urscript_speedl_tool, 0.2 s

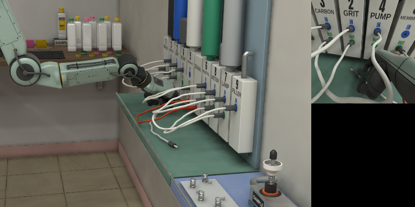R 33 527 1911, 2 85 52, 99 -7 8, 8, tips 22 37 128, 24 76 130, 8 53 90, -13 49 80. Camera 552, 0 26 96, 100 -2 0

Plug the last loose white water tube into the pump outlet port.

speedl(in_tool([0.000, 0.003, 0.014, 0.02, 0.01, -0.02]), a=5)
rq_move(237)
set_thumb([0.000, 0.000, 0.000])
set_index([0.000, 0.000, 0.000])
set_middle([0.000, 0.000, 0.000])
set_ring([0.000, 0.000, 0.000])
